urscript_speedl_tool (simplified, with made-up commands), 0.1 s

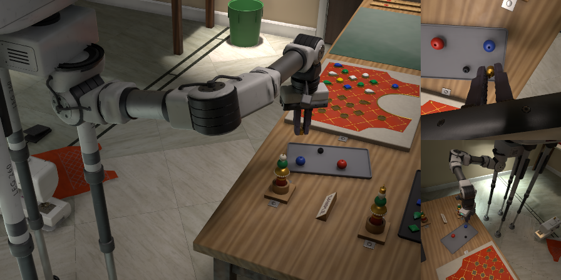R 230 801 1224, 2 100 0, -99 2 -13, 12. Camera 907, 0 56 83, 100 0 0

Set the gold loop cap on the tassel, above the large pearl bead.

speedl(in_tool([0.178, 0.110, -0.113, 0.00, 0.02, -0.37]), a=5)
rq_move(254)
